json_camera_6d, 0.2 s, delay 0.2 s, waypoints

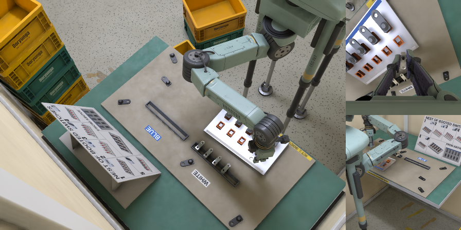R 311 149 1324, 9 43 90, 16 88 -44, 14. Base. Camera 1376, -8 -43 -90
{"arm": {"position": [0.311, 0.149, 1.324], "rotation": [0.983, -0.182, -0.011, 0.159, 0.883, -0.443], "gripper": 0.014}, "base": [0.000, 0.000, 0.000]}

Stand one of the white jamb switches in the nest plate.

{"arm": {"position": [0.323, 0.143, 1.326], "rotation": [0.896, -0.429, 0.115, 0.435, 0.795, -0.423], "gripper": 0.007}, "base": [0.000, 0.000, 0.000]}
